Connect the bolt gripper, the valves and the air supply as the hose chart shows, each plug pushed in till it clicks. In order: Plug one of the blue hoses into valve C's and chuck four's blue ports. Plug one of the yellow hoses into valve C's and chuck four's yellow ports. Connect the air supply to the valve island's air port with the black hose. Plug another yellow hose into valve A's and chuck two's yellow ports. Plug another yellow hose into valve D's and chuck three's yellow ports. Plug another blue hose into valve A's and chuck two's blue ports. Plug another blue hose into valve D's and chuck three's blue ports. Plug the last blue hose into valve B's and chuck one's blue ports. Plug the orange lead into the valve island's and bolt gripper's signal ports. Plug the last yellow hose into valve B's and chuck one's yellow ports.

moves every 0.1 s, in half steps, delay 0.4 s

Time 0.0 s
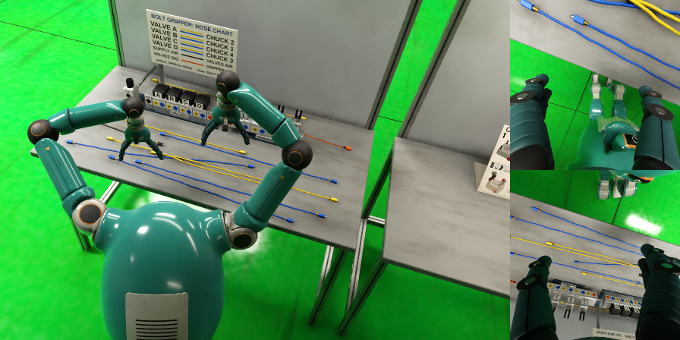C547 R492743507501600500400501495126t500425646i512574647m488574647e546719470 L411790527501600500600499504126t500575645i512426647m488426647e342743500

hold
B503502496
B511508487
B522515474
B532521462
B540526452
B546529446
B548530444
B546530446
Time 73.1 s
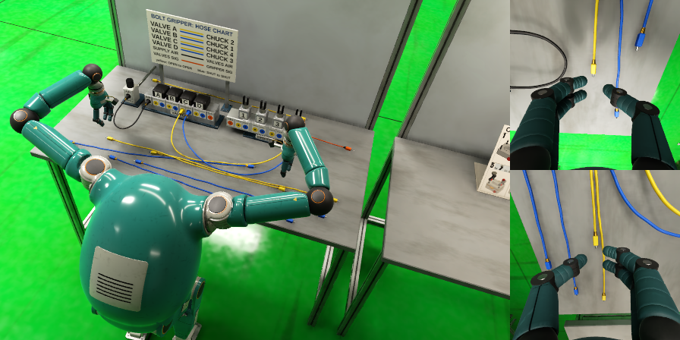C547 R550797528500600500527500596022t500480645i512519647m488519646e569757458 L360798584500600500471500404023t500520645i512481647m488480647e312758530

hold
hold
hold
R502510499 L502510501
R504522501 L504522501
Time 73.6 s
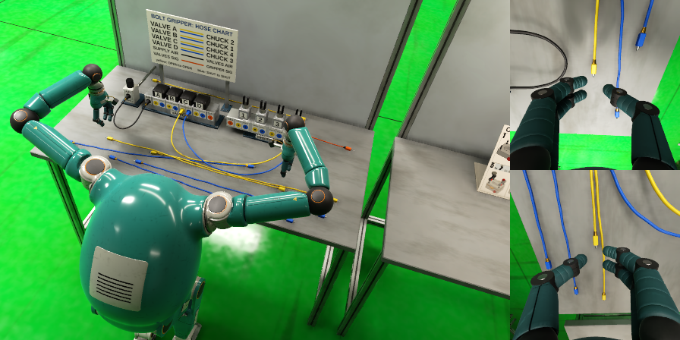C547 R550797528500600500527500596022t500480645i512519647m488519646e569757458 L360798585500600500471500404023t500520645i512481647m488480647e311758530

R504532501 L504530501
R502534501 L502534501
R500528500 L501530502
R500520500 L501520502
R500510500 L500510500
R500504500
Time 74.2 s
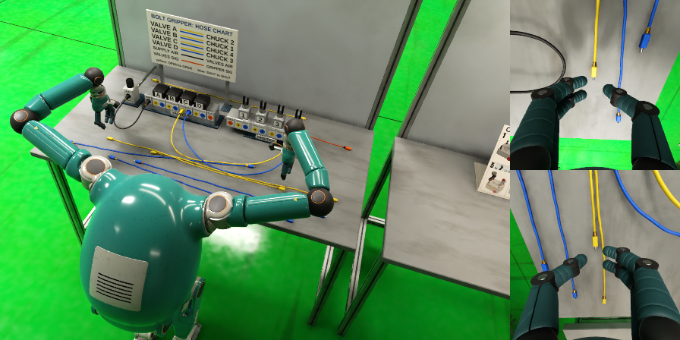C547 R550803528500600499527501596022t500480645i512519647m488519646e569758457 L360804585500600500471500404023t500520645i512481647m488480647e311759530

hold
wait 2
R522518489487502504500 L504518501502502506500
R544536481472502510500 L510538499503500510500
R550550479466500512500 L512550499501500510500
R542552481471500508500 L510552499502500508500
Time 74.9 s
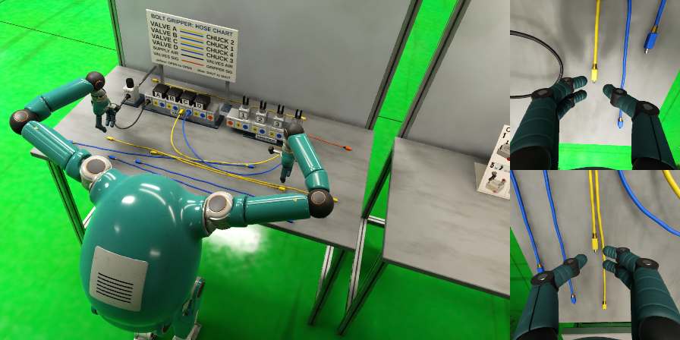C547 R550806528500600500527500596022t500480645i512519647m488519646e569758456 L360807585500600500471500404023t500520645i512481647m488480647e311759529

R524544489483500505500 L504546501
R509536495 L500536500501500502500
R500524500499500498500 L500524500
R500516500 L500516500
L500508500
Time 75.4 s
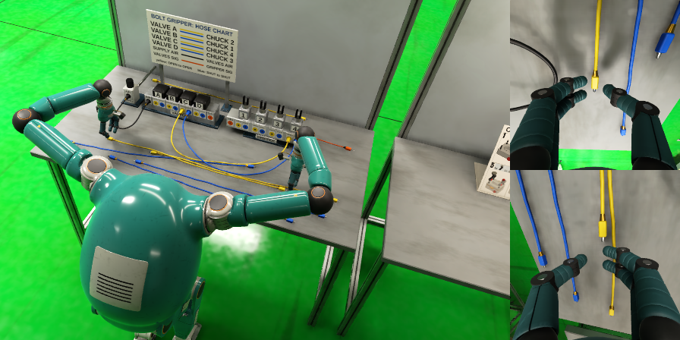C547 R560817523493597477527525593022t500480645i512519647m488519646e570760462 L363818585493600502470500404023t500520645i512481647m488480647e312760532

R500504500
R502500506
R503500512
R499500517
R493500519
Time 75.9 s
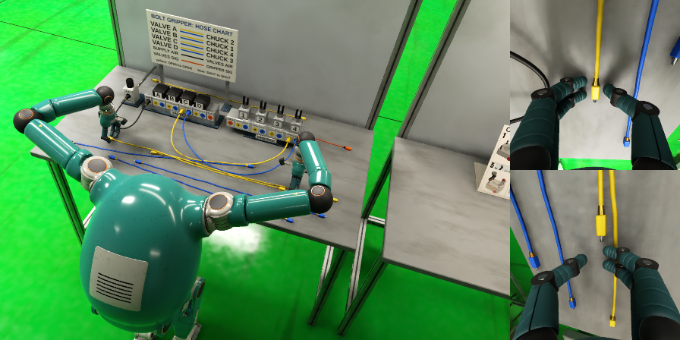C547 R561822523493597475527526593022t500480645i512519647m488519646e570760462 L362823585493600502471500404023t500520645i512481646m488480647e312761533

R476500519
R461500516502500499500
R453500512508500498500
R457502508515500496500i500499499
R468504503523500493500
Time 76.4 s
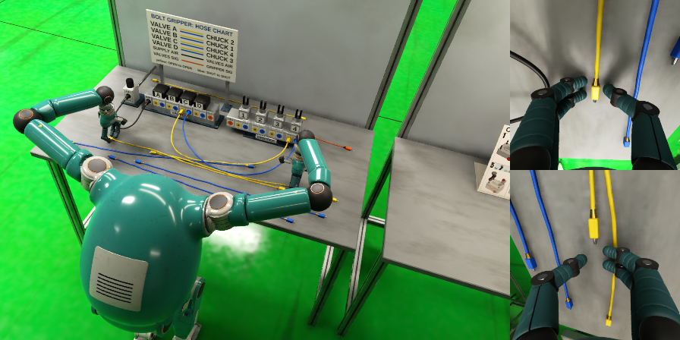C547 R560822526493597475527526593022t500480645i512519647m488519646e570760465 L362823585493600502471500404023t500520645i512481646m488480647e312761532

R479506500528500490500
R487504498523500485500i500501500 Li500499501
R493504498516500483500
R498502501507500488500
hold
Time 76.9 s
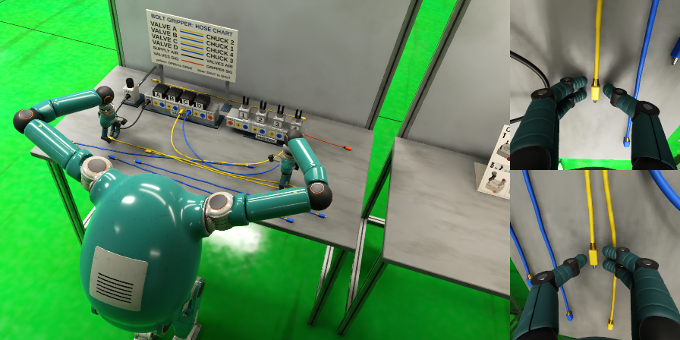C547 R549822529497599489528512595022t500480645i512518646m488519646e570760461 L362823585493600502471500404023t500520645i512481646m488480647e312761532

R500500500500500500500
Ri500501501
Rt500504500i500497501m500497500 Lt500496500i500504500m500504500
R500502500t500505500m500496500 Li500505500m500505500
Ri500495500m500496500 Lt500496500m500505500
